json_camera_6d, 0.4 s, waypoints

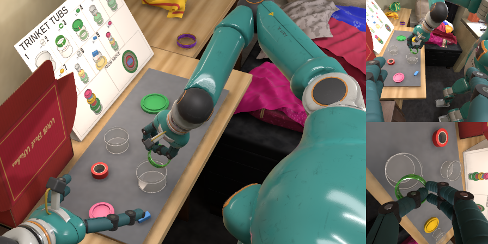R -66 56 1288, -39 37 84, -63 -78 6, 0, tips 0 -7 145, 12 6 146, -12 6 146. L -143 132 931, 45 -24 86, 88 28 -38, 126, tips 0 75 145, 12 -74 147, -12 -74 147. Base. Camera 1048, 1 -72 -70
{"right": {"position": [-0.066, 0.056, 1.288], "rotation": [-0.677, 0.505, -0.535, -0.626, -0.778, 0.059], "gripper": 0.000, "thumb": [0.000, -0.007, 0.145], "index": [0.012, 0.006, 0.146], "middle": [-0.012, 0.006, 0.146]}, "left": {"position": [-0.143, 0.132, 0.931], "rotation": [0.151, -0.930, -0.334, 0.882, 0.279, -0.378], "gripper": 0.126, "thumb": [0.000, 0.075, 0.145], "index": [0.012, -0.074, 0.147], "middle": [-0.012, -0.074, 0.147]}, "base": [0.000, 0.000, 0.000]}

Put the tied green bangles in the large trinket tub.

{"right": {"position": [-0.081, 0.072, 1.279], "rotation": [-0.678, 0.504, -0.535, -0.625, -0.778, 0.060], "gripper": 0.000, "thumb": [0.000, 0.002, 0.141], "index": [0.012, -0.002, 0.143], "middle": [-0.012, -0.002, 0.143]}, "left": {"position": [-0.143, 0.132, 0.931], "rotation": [0.151, -0.930, -0.334, 0.882, 0.279, -0.378], "gripper": 0.126, "thumb": [0.000, 0.075, 0.145], "index": [0.012, -0.074, 0.147], "middle": [-0.012, -0.074, 0.147]}, "base": [0.000, 0.000, 0.000]}
